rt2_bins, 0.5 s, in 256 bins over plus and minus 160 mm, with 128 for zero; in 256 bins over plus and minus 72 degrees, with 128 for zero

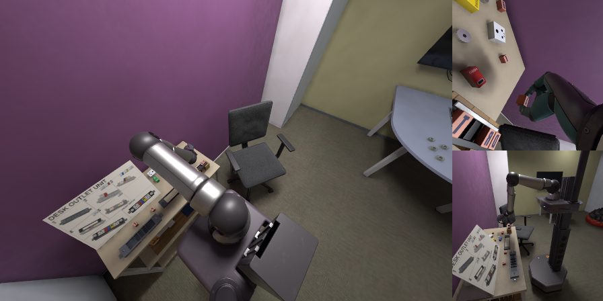R 580 -247 898, 6 -61 -79, 100 9 0, 11, tips 15 27 124, 16 61 125, 7 45 64, -10 41 57, -22 41 51. Base. Camera -9 96 1776, 39 -46 -80, -77 -64 0

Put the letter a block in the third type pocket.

0 77 151 126 128 128 123 255 128 128 128 128 128 128 128 128 128 128 129 127 128 128 128 128 128 128
